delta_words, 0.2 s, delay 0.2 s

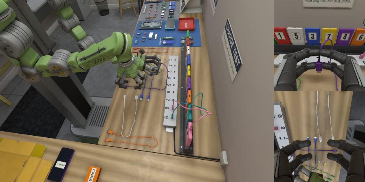R -109 598 503, 0 100 0, -98 0 17, 36, tips 18 -26 131, 18 26 130, -18 26 130, -18 -26 130. L 48 633 652, 94 28 -17, -18 1 -98, 0, tips 17 6 130, 18 -5 129, -18 -14 130, -18 13 130. Base. Camera 756, -11 78 61, 99 14 0

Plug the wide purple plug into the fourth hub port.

R right 0 tipaway 0 close 1t500500500i500500501m500500501r500500500 L right 73 down 30 near 12 tipnear 3 tipright 12t501480483i500530473m500532474r500469474 B500500500
